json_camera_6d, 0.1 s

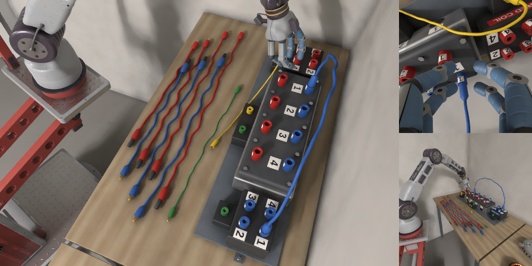R 267 -219 935, 40 65 65, 67 -69 28, 24, tips 18 -20 146, 18 20 146, -18 20 147, -18 -20 146. Base. Camera 852, 1 -53 -85
{"arm": {"position": [0.267, -0.219, 0.935], "rotation": [-0.633, -0.320, 0.705, 0.665, -0.691, 0.284], "gripper": 0.024, "thumb": [0.018, -0.020, 0.146], "index": [0.018, 0.020, 0.146], "middle": [-0.018, 0.020, 0.147], "ring": [-0.018, -0.020, 0.146]}, "base": [0.000, 0.000, 0.000]}

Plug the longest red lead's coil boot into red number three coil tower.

{"arm": {"position": [0.252, -0.241, 0.958], "rotation": [-0.590, -0.483, 0.647, 0.735, -0.653, 0.183], "gripper": 0.024, "thumb": [0.018, -0.020, 0.146], "index": [0.018, 0.020, 0.146], "middle": [-0.018, 0.021, 0.147], "ring": [-0.018, -0.020, 0.147]}, "base": [0.000, 0.000, 0.000]}
